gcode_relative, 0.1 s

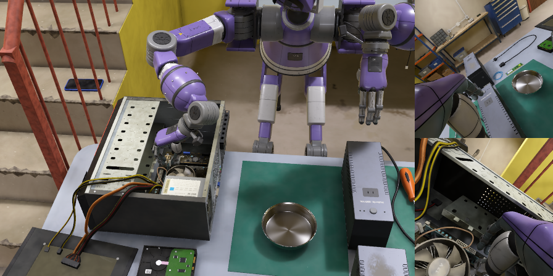R 570 -371 67, 4 -9 -100, 0 -100 9, 15, tips 15 32 125, 24 62 125, 6 62 125, -10 40 66. L 551 176 310, 0 0 -100, -100 0 0, 96, tips 15 12 123, 21 -106 124, 4 -106 125, -13 -107 122. Camera 1593 -17 1194, -70 -15 -70, -15 99 -7

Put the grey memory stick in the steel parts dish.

T1 G91 G1 X0.8 Y-0.6 Z-4.8 A0.0 B0.0 C0.0 S14.9
